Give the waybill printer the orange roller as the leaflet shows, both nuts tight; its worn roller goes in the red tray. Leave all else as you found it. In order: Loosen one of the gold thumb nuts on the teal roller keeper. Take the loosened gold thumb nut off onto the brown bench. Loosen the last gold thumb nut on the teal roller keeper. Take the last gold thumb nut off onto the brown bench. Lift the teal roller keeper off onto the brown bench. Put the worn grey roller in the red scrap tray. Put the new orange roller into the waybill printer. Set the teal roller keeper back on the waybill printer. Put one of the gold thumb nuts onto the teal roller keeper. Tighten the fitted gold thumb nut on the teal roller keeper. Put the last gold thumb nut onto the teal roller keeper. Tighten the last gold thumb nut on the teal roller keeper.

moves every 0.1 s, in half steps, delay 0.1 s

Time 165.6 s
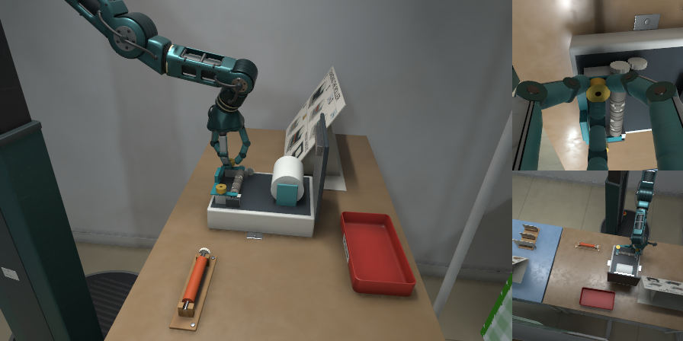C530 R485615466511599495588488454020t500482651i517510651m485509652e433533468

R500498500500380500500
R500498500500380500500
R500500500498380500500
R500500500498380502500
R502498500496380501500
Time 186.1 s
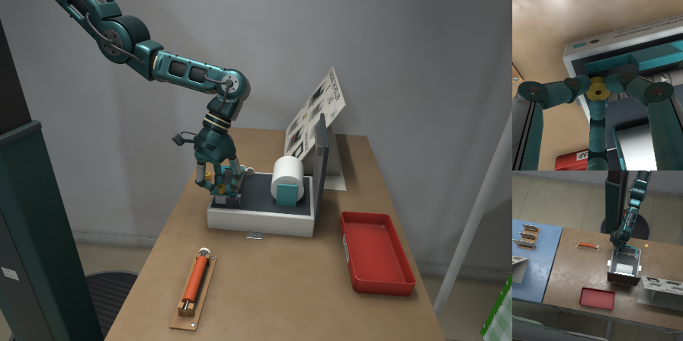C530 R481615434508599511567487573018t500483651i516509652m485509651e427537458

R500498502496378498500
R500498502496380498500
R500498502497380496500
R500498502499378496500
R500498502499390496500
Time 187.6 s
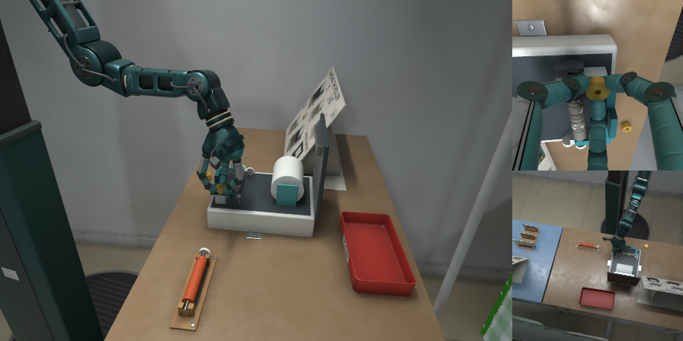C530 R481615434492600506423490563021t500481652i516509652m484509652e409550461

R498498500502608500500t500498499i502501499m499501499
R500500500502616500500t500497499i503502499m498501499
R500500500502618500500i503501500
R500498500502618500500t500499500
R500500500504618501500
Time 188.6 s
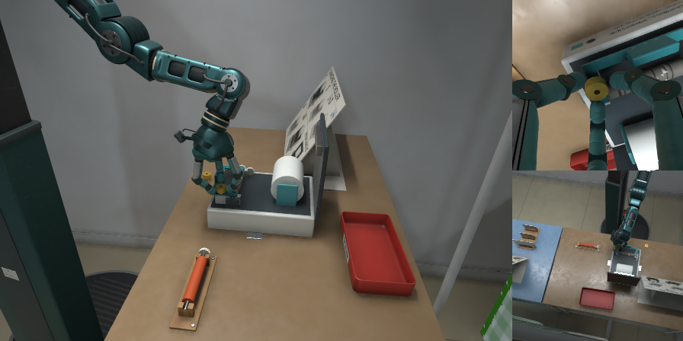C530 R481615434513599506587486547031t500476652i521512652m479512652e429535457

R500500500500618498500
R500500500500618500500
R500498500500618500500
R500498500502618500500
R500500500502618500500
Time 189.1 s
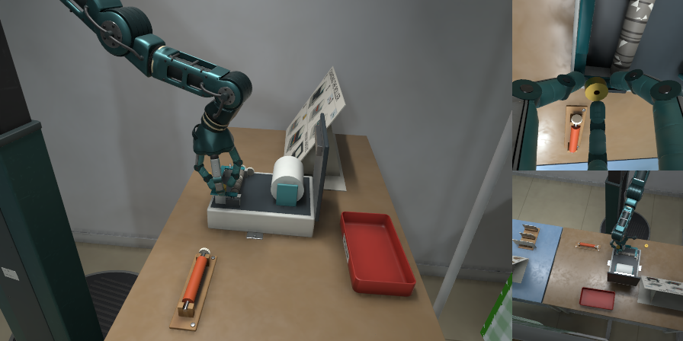C530 R481615434513599491584484447032t500475652i521512652m479512653e431531451

R502500500502618500500
R500500500504618501500
R500500500504618499500
R500500498504618499500
R500502500504618499500
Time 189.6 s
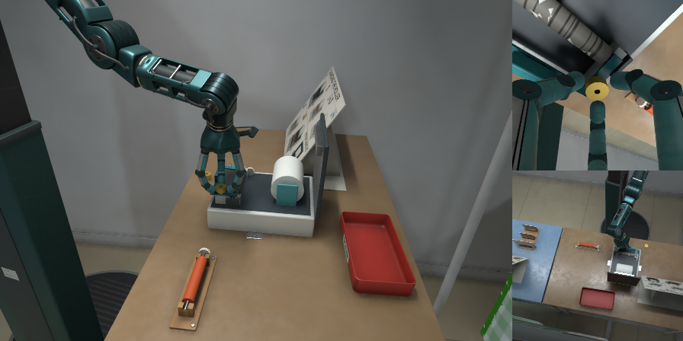C530 R481614434499599486497486401033t500475652i521512652m479512653e423538450

R500500498502618496500
R500502500502620496500
R500502500501616496500
R500502500500598498500
R500502500500574498500
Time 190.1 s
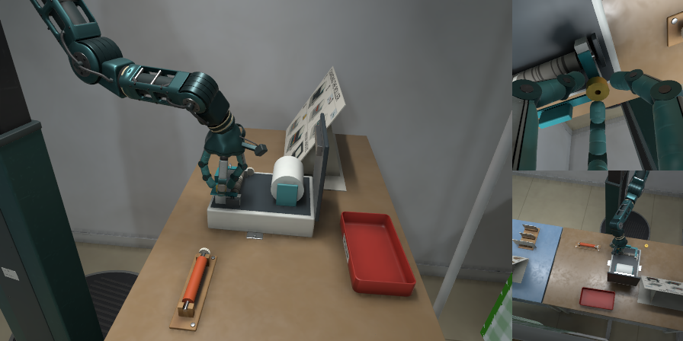C530 R481615434491599496408490461033t500475652i521512652m479512653e410549456

R500502502500540498500
hold
R500500500498502500500
hold
hold
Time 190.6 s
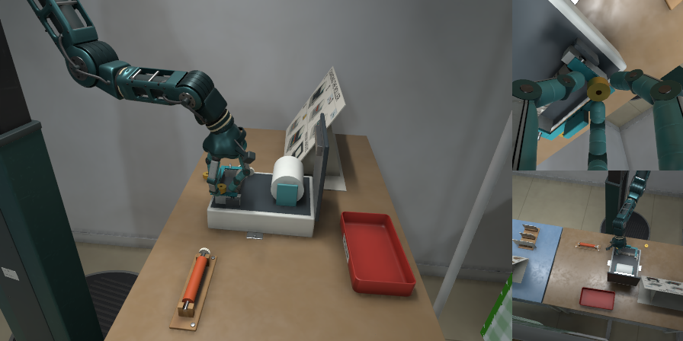C530 R482615434491600499402491485033t500475652i521512652m479512653e409550458

Rt500503500i498499500m503499500
Rt500505500i496498500m504497500
Rt500505500
Rt500505500i496497500m505497500
Rt500501499i498499499m502499499
Rt500504498i494497497m506497497
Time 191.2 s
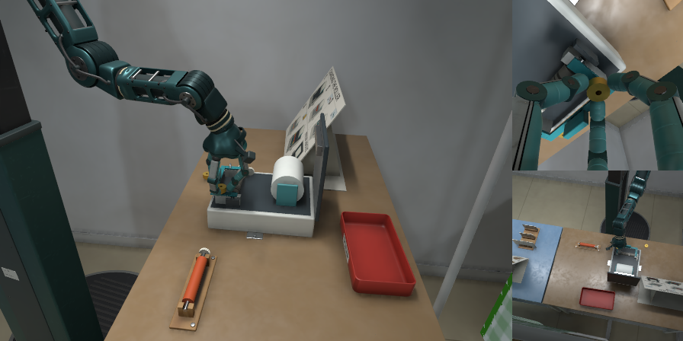C530 R481615434491600498402490485022t500481652i517510652m483510652e409550458

Rt500507497i491495495m510494495
Rt500508497i490494495m510494495
R500498500500496500500
R500498500500474500500t500506497
R500498500500446502500
R498498500500416502500
R498498502500394502500t500505498i492496497m508495496
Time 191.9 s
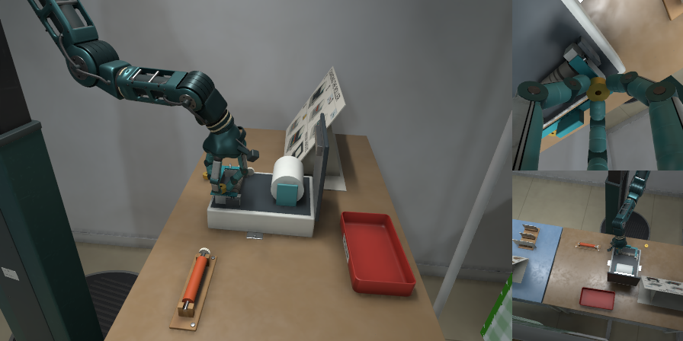C530 R481615434491599496406490468020t500482652i516509652m484509652e410549457

R498500502500382502500
R498500502498380504500t500506498i491495496m509495496
R498498502498380504500t500507497i490494495m510494495
R498498502498380502500t500508496
R498500500498380502500
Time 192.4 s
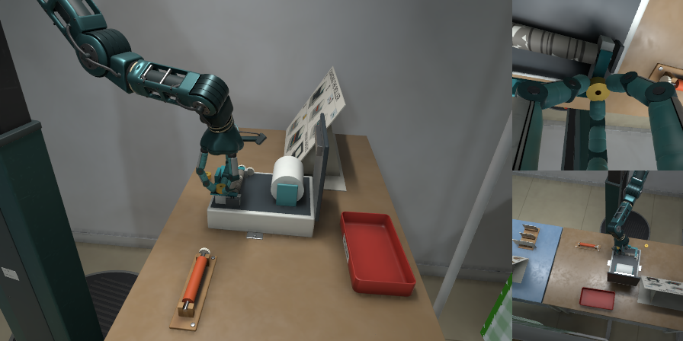C530 R481615434497599487476487404020t500482652i516509652m484509652e420541451

R498498500496380499500
R498498500498380500500
R498498500498380500500
R498498500500380500500t500507497i489493494
R500498500500380500500
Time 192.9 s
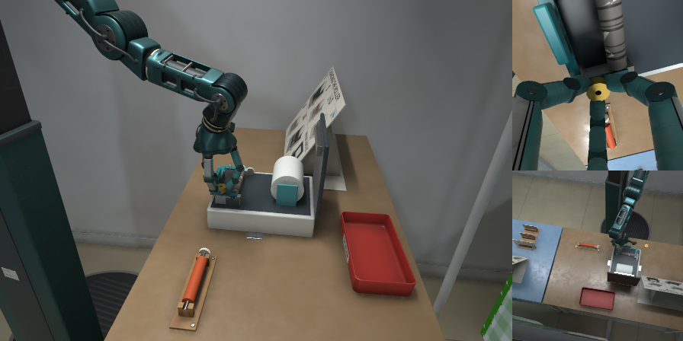C530 R481615434511599489572485432020t500482651i516509652m484509652e430532451

R500498498500380500500
R500498498500380502500
R500498500498380502500
R500498500498380502500
R500498500498380502500
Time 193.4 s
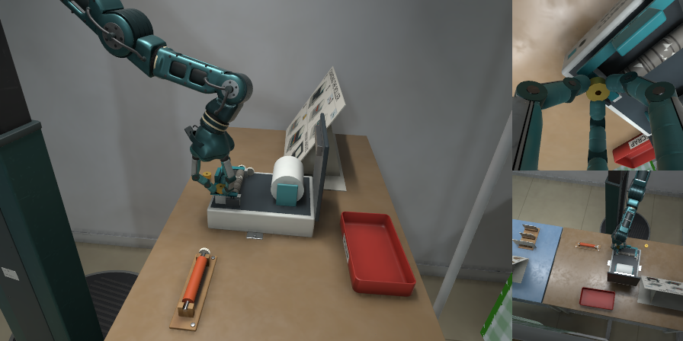C530 R481615434514599505594485530020t500482651i516509652m484509652e430533455

R502500500498380502500
R502500500496380501500
R500498502496380499500
R500498502496380499500
R500500502496380499500
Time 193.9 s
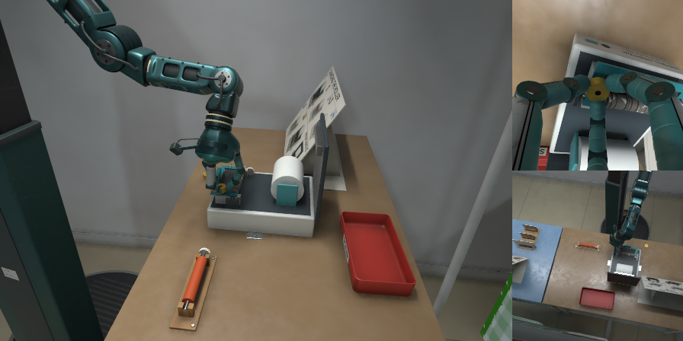C530 R481615434502599512520488597020t500482651i516509652m484509652e421542460

R500500502498380498500i491494495m510493494
R500500502501384496500
R500498502501402496500
R500498500500424498500
R500500500502456498500
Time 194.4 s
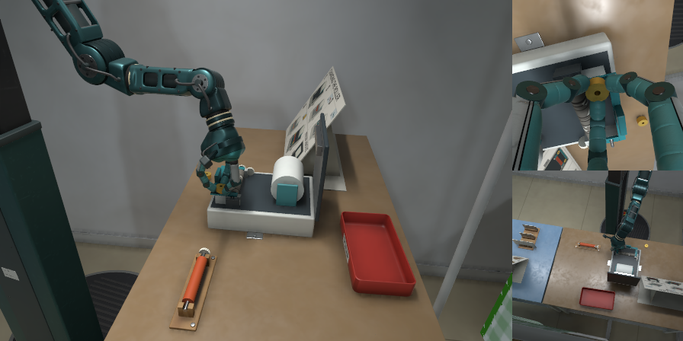C530 R481615434492599506429490570020t500481651i516509652m484509652e410550462

Ri491493495m510493495
Ri491493495m510493495
Rt500506498i493494496m508494496
Rt500504499i496496498m504496498
R500498500500504500500t500501499i499499499m502499499
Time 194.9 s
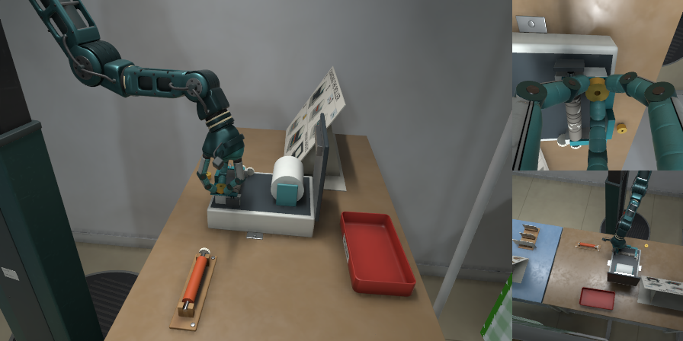C530 R481615434491599505417490555020t500481652i516509652m484509652e409550461

R500498500500512500500t500499500i501500500m499500500
R500498500500534500500
R498498500500562500500t500498500i501501500m499501500
R498498500500590500500t500498500i502501500m498501500
R498500500500608502500t500497500i503502500
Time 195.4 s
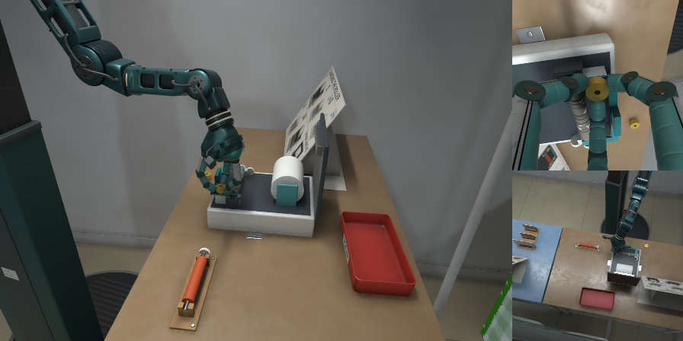C530 R481615434493599507432490572024t500479652i517510652m482510652e410550462

R500498500502616500500t500498499i502501500m498501499
R500498500502618500500t500499500i502501500m498501500
R500500500502618500500t500499500i502501500m498501500
R500500500502618500500t500499501
R498500500504618499500i502501501
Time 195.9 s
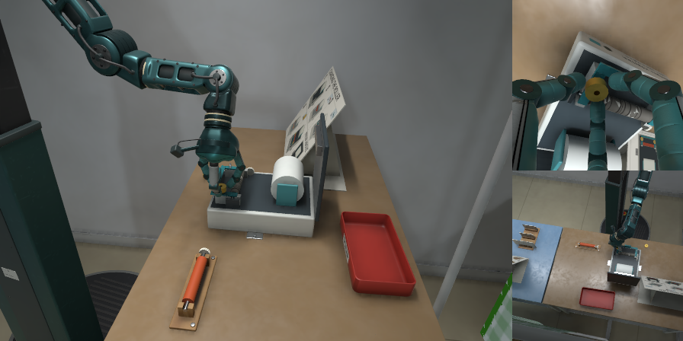C530 R481615434504599511534488593030t500476652i520512652m480512652e423541460

R498498502504620499500
R498498502502618498500t500499500
R500498500500618498500
R500500502500618498500
R500500502500618498500
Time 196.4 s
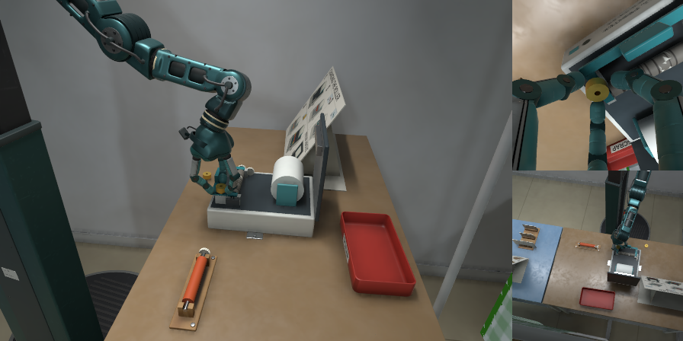C530 R481615434514599504595485527033t500475652i522513653m479512652e430534455

R500500502500618500500
R500498500500620500500
R502498498502620500500
R500502500502618500500
R502500500504618501500m499500500
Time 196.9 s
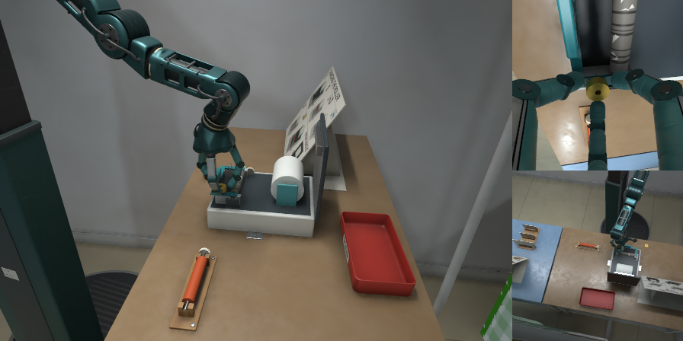C530 R481615434509599488563485424033t500475652i522513653m479512652e428533450

R500500500504618501500
R500500498504618501500
R500502500504618499500
R500500500502618498500
R500500498502618498500
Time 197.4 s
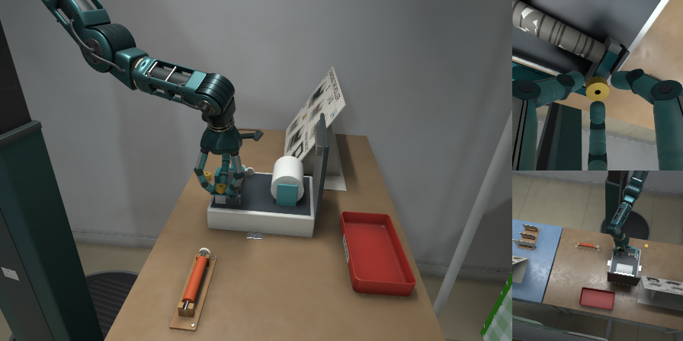C530 R481615434496599488476487404034t500475652i522513653m478512652e421540451

R500500498502618496500
R498502500501614496500
R498502502500598498500
R500502502500574498500
R502502500500542498500
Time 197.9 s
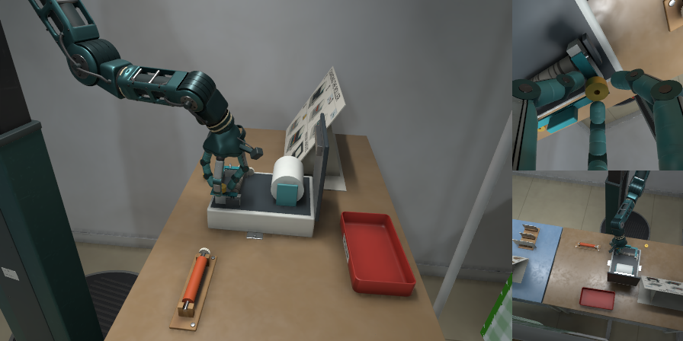C530 R481615434490599497406490467034t500475652i522513653m478512652e410549456

hold
hold
hold
Rt500504500i495497499m503498500
hold
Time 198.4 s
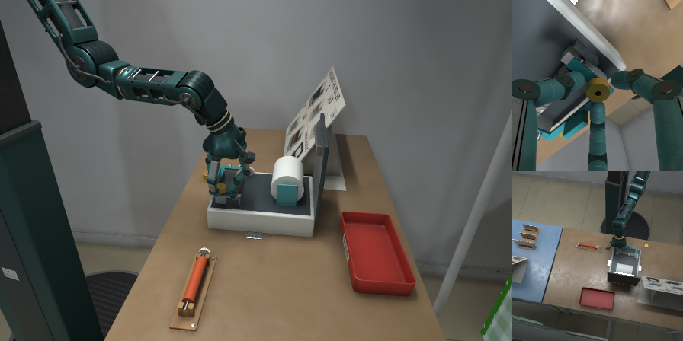C530 R482615434491600499402491485032t500475652i521512653m479512652e409550457

Rt500504500i495497500m503498500
Rt500505500i496498500m504498500
hold
Rt500504500i501500500m504498500
Rt500502499i496498498m503498499
Rt500505497i491495496m507496496
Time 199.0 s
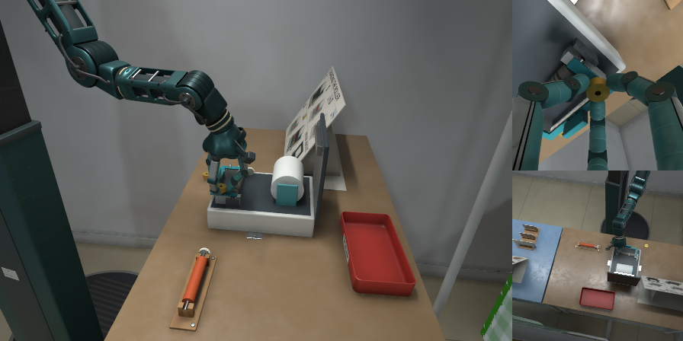C530 R481615434491600499402490485022t500481653i517510652m483510653e409550457

Rt500506497i490494495m508496496
hold
R500500502500486500500
R500500502500462502500i492495496
R498500502500432502500
R498500502500404502500
R498500502498386502500t500506497i491495496m507496496
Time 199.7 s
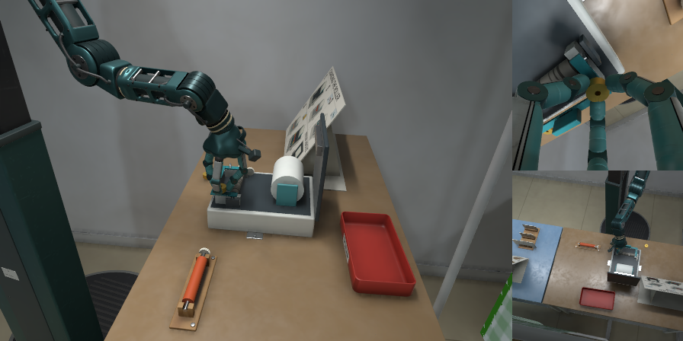C530 R481615434490599496408490461020t500481652i516509652m484509652e411548456

R498500502498380502500t500507497i490494495m508495496
R498500502498380502500t500508496i489493494m510495495
R498498502498380502500i488493494
R498498502498380502500
R498498502498380502500
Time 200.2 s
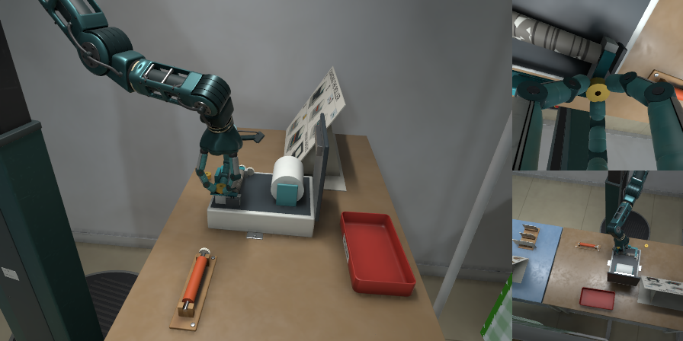C530 R481615434499599487486487402020t500482652i516509652m484509652e421540451

R496498501496380501500
R496498499498380500500
R496498499498380500500
R498498500500380500500
R498498500500380500500
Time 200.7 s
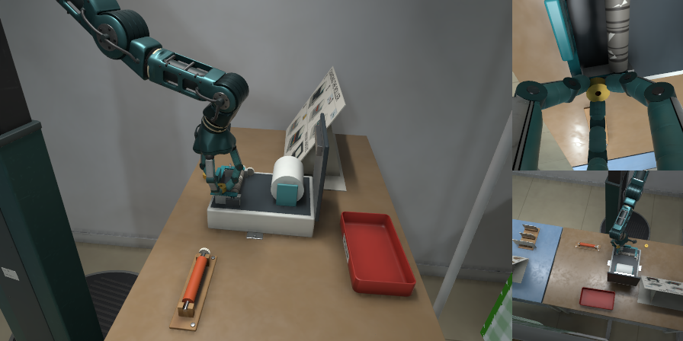C530 R481615434513599492585484449020t500482651i516509652m484509652e431531452

R498500500500380502500
R498500498498380502500
R500500500498380502500
R500498500498380502500
R500498500498380502500
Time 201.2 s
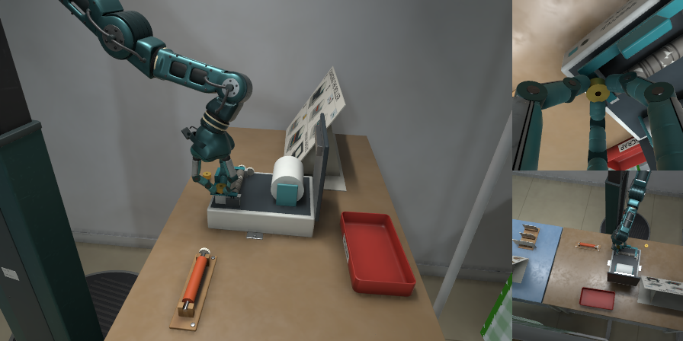C530 R481615434513599506591486540020t500482651i516509652m484509652e430534456

R500500500498380502500
R500500500496380501500
R500500500496380499500
R500500502496380498500
R500500502499380496500
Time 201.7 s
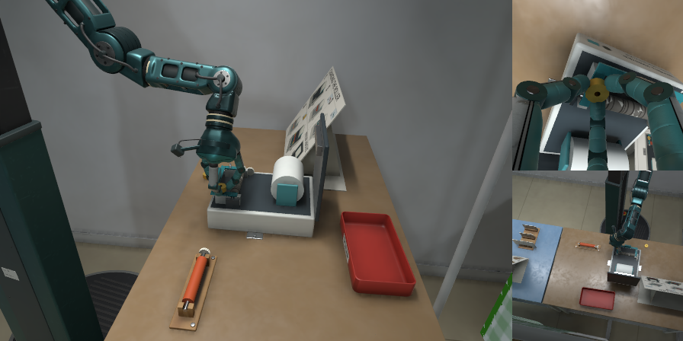C530 R481615434499599512511489599020t500482651i515509652m484509652e420543461

R500500502499378496500i490493495
R502498500501390496500
R502498500501410496500i491494495
R502500500501440496500
R502500500501472496500i491493495
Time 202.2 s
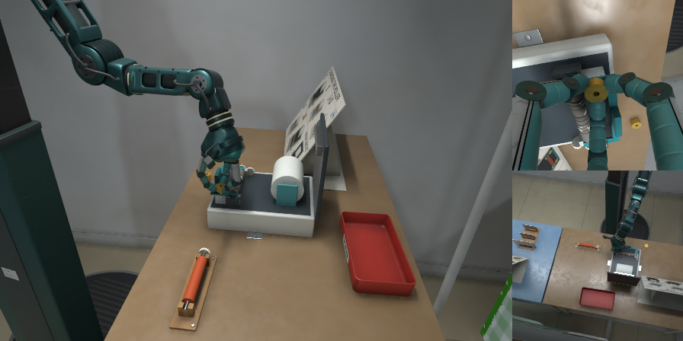C530 R481615434491599506425489565019t500481652i515508652m484509651e410550461

Ri491493495m509494495
Ri491493495m509494495
Ri491493495m509494495
Ri491493495m509494495
Rt500507497i493494496m507495496
R502498500500502500500t500502499i498498499m502498499
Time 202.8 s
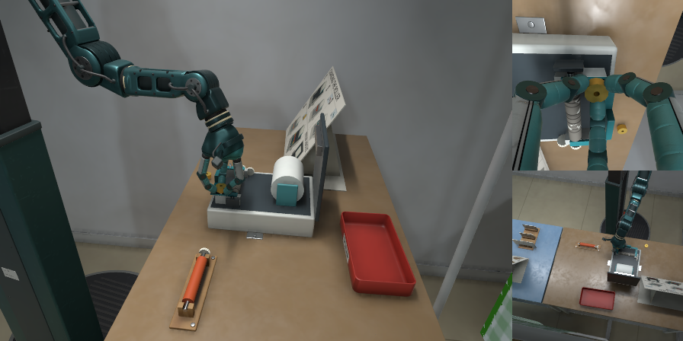C530 R481615434492600505417490555019t500481652i515509652m484509651e409550461

R500498500500510500500t500499500i501500500m499500500
R500498500500534500500t500499500m499501500
R500498500500562500500t500498500i501501500m498501500
R500498500500590500500t500498500i502501500m498501500
R498498500502608500500t500497500i503502500m498501500
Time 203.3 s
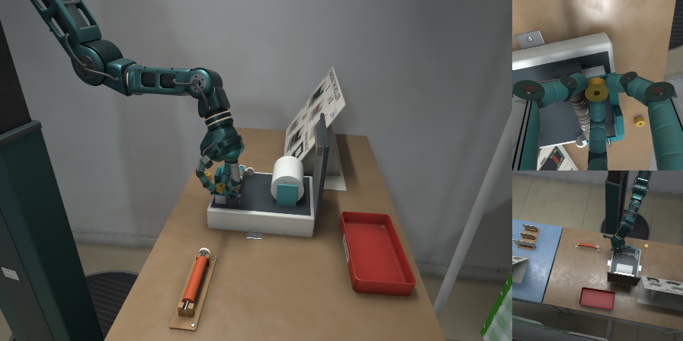C530 R481615434494600507437490577024t500478652i517510652m482510652e410550462

R498500500502616500500
R500500500502618500500t500499500i504502500m498501500
R500500500502618500500t500499500
R500498500502620500500
R498500500504620499500m499501500
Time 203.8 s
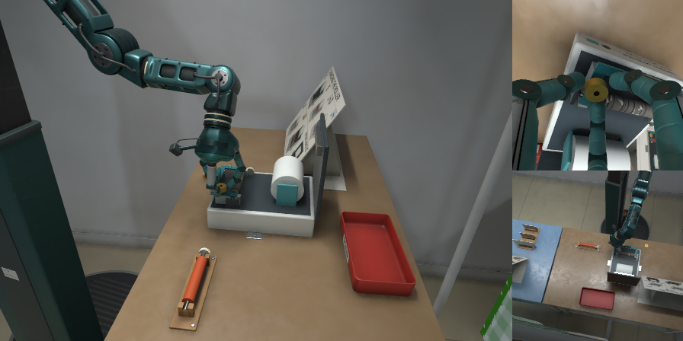C530 R481615434504599511534488593031t500476652i521512652m480512652e420543461

R498500500504618499500
R498500500502618498500
R500498500500618498500
R500498502500618498500
R500498502500618498500
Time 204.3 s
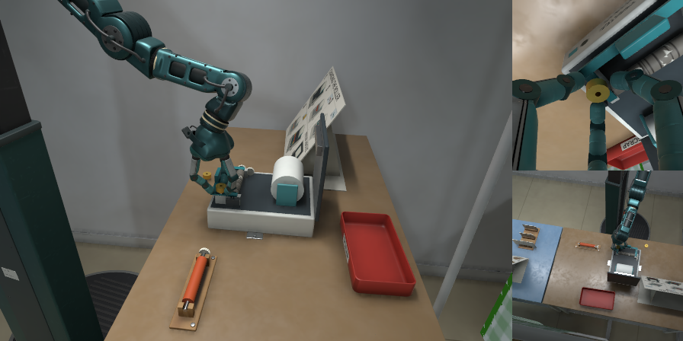C530 R481615434515599502597485518032t500475652i521512652m479512652e430534455

R500500502500618498500
R500500502500618500500
R500500500502618500500
R502498500502620500500
R502500498502620500500
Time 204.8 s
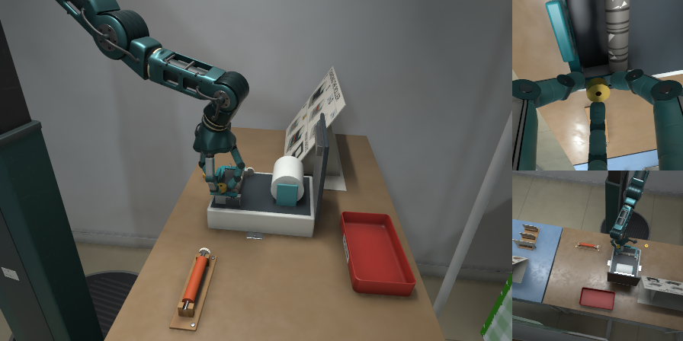C530 R481615435509599488564485425032t500475652i521512652m479512652e429532451

R500500500504618501500
R500500500504618499500
R500500500504618499500
R500502500504618499500
R500502498502618498500
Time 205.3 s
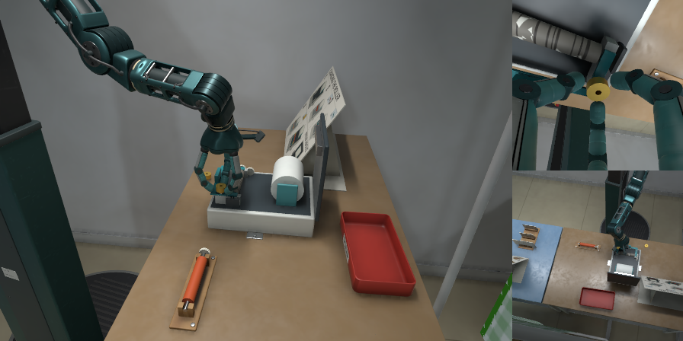C530 R481615434495599488466487407032t500475652i521512652m479512652e420541451

R498502498501618496500
R500500500501614496500
R500502500501596496500
R500502500500574498500
R498502502500542500500
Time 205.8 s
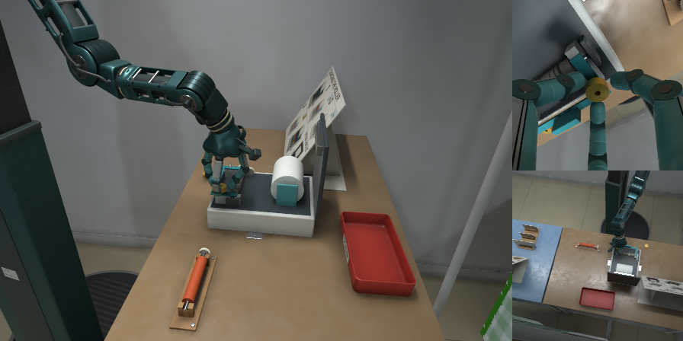C530 R481615434490600497404490473032t500475652i521512652m479512652e410549456

hold
R500500500
hold
Rt500502500i498499500m501499500
Rt500504500i496498500m503498500
hold
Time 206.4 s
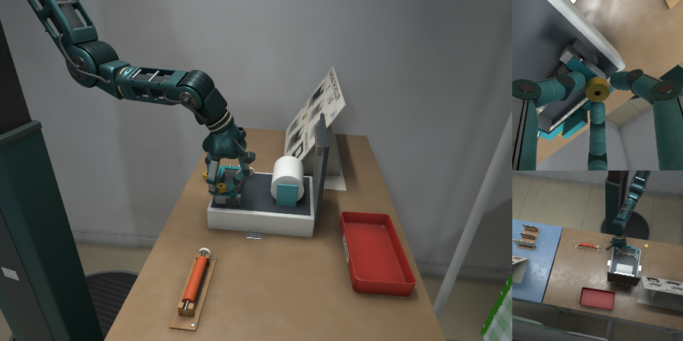C530 R481615434490599499402490485031t500476652i521512652m479512652e409550458

Rt500504500i496498500m503498500
Rt500504500i496498500m503498500
hold
Rt500499500i500500499m503498501
Rt500503499i495497498m503498499
Rt500507497i491495495m508496496
hold
R500500500500496500500i492495496
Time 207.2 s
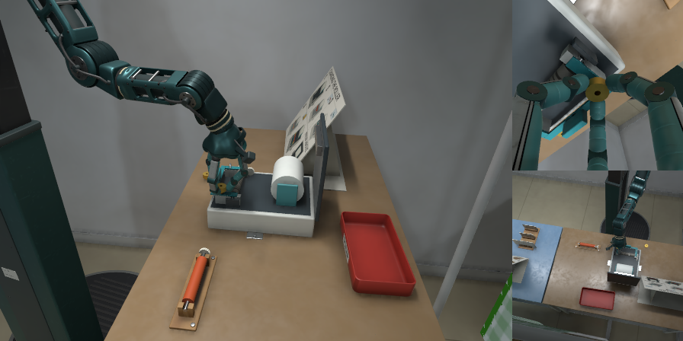C530 R481615434490599499402490485020t500481652i516509652m484509652e409550458

R500500500500474500500m506497497
R500500502500448500500
R500500502500416502500
R500500502500394502500
R500500502500382502500
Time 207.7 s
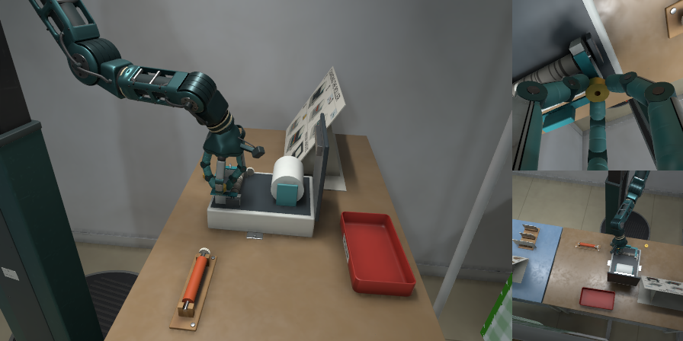C530 R481615434491599494417489445020t500481652i516509652m484509652e411548455

R498500502498380502500t500508497i491494496m507495496
R498500502498380502500t500509496i490493495m509495495
R498500502496380501500i489493494
R498500502496380501500i489493494
R498500502496378501500i489492494
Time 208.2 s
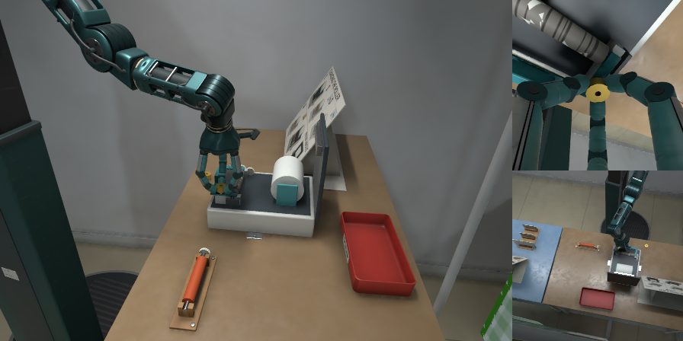C530 R481615434502599486507486401020t500482652i516509652m485509651e422539451

R498498502498380502500i489492494
R498498500498380500500
R498500500500380500500
R498500500500380500500
R498498500500380502500
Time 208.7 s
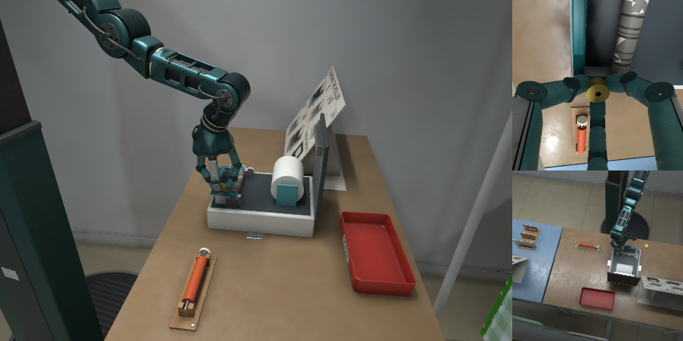C530 R481615434514599494590484458020t500482652i516509652m484509651e430532451

R498500500498380502500
R500500500498380502500
R500500500498380502500i489492495m510494495
R500500500498380502500i489492495
R500500500498380502500i489492495
